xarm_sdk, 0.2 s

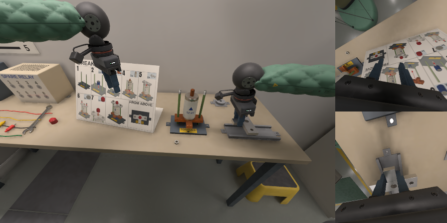R 503 -352 74, -3 -21 -98, 99 -14 0, 27. L 597 162 213, 0 0 -100, 76 65 0, 42. Camera 144 -10 454, 76 -7 -64, -9 -100 0
right.set_servo_cartesian([502.9, -352.0, 73.8, 179.8, 12.3, 81.8])
right.set_gripper_position(212)
left.set_servo_cartesian([596.7, 162.2, 213.4, -179.9, 0.0, 130.9])
left.set_gripper_position(325)

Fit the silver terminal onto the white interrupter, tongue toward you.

right.set_servo_cartesian([509.5, -333.6, 112.0, 180.1, 12.2, 90.3])
right.set_gripper_position(3)
left.set_servo_cartesian([596.8, 162.5, 213.3, -179.9, 0.1, 130.9])
